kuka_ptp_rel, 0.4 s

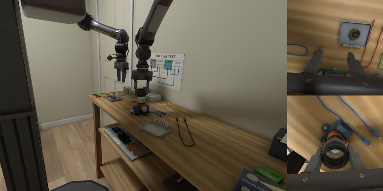R joints 83 12 -125 88 -53 -5 -62, 422 -47 921, 0 1 -100, 74 -68 -1, 51. L joints 64 45 -92 98 -72 -20 141, 426 192 953, 0 0 -100, -3 100 0, 52. Torso joints 920. Base. Camera -39 -664 1117, 59 76 -27, 80 -60 4

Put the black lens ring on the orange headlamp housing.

R: PTP_REL {A1 -0.90, A2 -0.41, A3 -0.50, A4 -1.23, A5 0.65, A6 -0.10, A7 -0.62}
R: GRIP(38.2)
L: PTP_REL {A1 0.01, A2 -0.05, A3 0.00, A4 -0.03, A5 -0.03, A6 0.00, A7 0.03}
